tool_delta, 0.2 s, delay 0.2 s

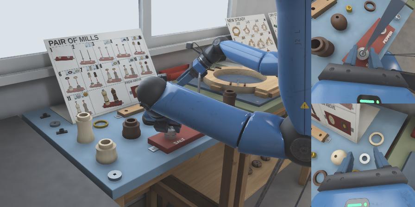R 103 380 1173, -70 71 10, 14 0 99, 60. L 43 382 766, 22 71 67, 95 0 -31, 35. Base. Camera 422, 0 38 93, 100 0 0

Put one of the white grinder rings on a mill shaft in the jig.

R500500500 L498500502500500500522 B500500500
